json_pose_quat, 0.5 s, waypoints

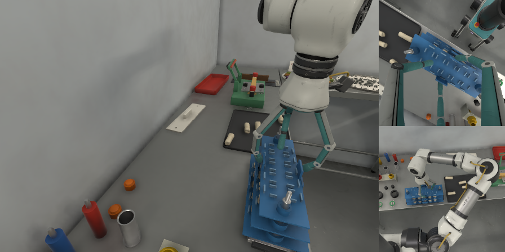R 436 -137 120, 2 -11 -99, -8 99 -11, 75, tips 0 -33 198, 45 20 199, -45 20 199. Base. Camera 488 263 414, 35 -78 -52, -92 -40 -2
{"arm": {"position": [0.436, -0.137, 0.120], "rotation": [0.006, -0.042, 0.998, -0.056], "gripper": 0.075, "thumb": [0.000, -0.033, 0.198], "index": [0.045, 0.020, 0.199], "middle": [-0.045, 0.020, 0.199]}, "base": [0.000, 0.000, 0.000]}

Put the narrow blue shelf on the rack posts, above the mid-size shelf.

{"arm": {"position": [0.435, -0.138, 0.116], "rotation": [0.006, -0.042, 0.998, -0.055], "gripper": 0.060, "thumb": [0.000, -0.038, 0.199], "index": [0.033, 0.019, 0.198], "middle": [-0.033, 0.019, 0.198]}}
